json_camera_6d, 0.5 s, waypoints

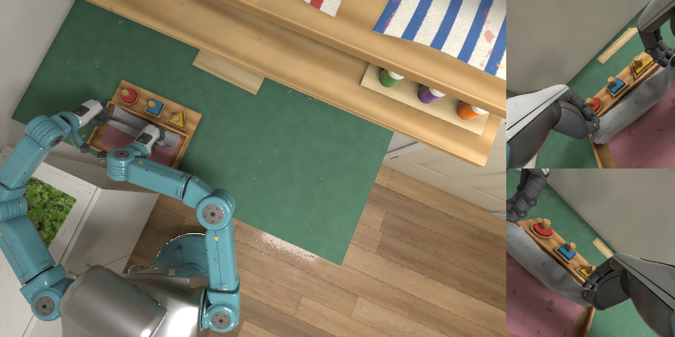R -324 -90 994, 0 11 99, 41 -91 10, 0, tips 16 41 122, 22 55 125, 4 55 124. L -491 -164 984, -1 11 99, -40 91 -10, 0, tips 15 -43 123, 21 -50 125, 4 -52 126. Base. Camera 1932, 0 -11 -99
{"right": {"position": [-0.324, -0.090, 0.994], "rotation": [-0.913, -0.406, 0.041, 0.408, -0.908, 0.100], "gripper": 0.000, "thumb": [0.016, 0.041, 0.122], "index": [0.022, 0.055, 0.125], "middle": [0.004, 0.055, 0.124]}, "left": {"position": [-0.491, -0.164, 0.984], "rotation": [0.916, 0.398, -0.038, -0.400, 0.911, -0.104], "gripper": 0.000, "thumb": [0.015, -0.043, 0.123], "index": [0.021, -0.050, 0.125], "middle": [0.004, -0.052, 0.126]}, "base": [0.000, 0.000, 0.000]}

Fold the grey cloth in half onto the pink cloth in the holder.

{"right": {"position": [-0.340, -0.054, 1.016], "rotation": [-0.913, -0.406, 0.041, 0.408, -0.908, 0.100], "gripper": 0.000, "thumb": [0.017, 0.053, 0.118], "index": [0.020, 0.044, 0.121], "middle": [0.004, 0.051, 0.122]}, "left": {"position": [-0.508, -0.121, 1.009], "rotation": [0.917, 0.398, -0.040, -0.400, 0.911, -0.105], "gripper": 0.000, "thumb": [0.017, -0.056, 0.118], "index": [0.020, -0.040, 0.120], "middle": [0.005, -0.046, 0.123]}, "base": [0.000, 0.000, 0.000]}
